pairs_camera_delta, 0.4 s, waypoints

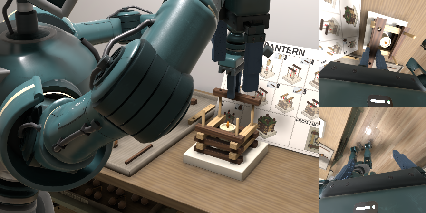R 109 -58 782, 1 90 44, 26 42 -87, 110. L 205 -39 1481, 0 90 44, -54 37 -76, 19. Base. Camera 799, -1 -90 -44

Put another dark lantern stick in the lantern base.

R: position x=-1 y=+0 z=+0 | L: position x=+0 y=+11 z=+6 rotation rx=+0.2 ry=+0.7 rz=+0.2 grip=-19 | base forward=+0 left=+0 turn_left=+0.0
